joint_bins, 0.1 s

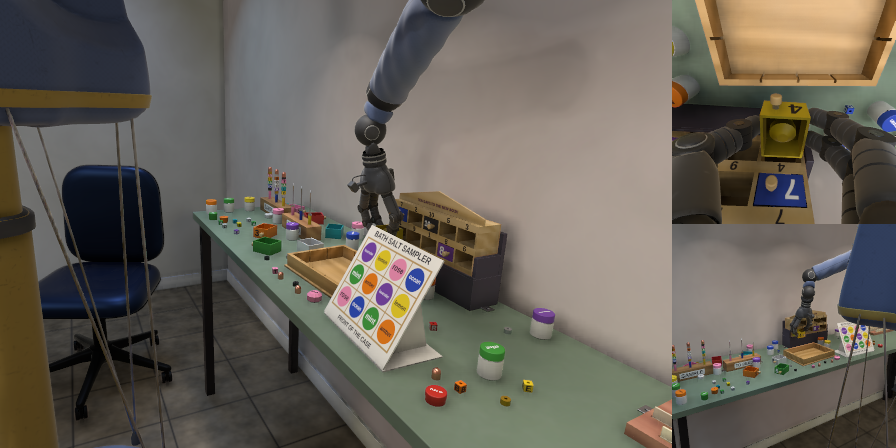R joints 65 73 -93 115 -60 -30 62, 602 -505 122, 22 -9 -97, 45 89 1, 48, tips 0 -36 176, 15 35 178, -15 35 178. Torso joints 920. Base. Camera -453 -1041 442, 81 53 -26, 55 -83 4

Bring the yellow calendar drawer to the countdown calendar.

128 128 128 127 128 128 127 55 128 128 128 128 128 128 128 128 128 128 128 128 128
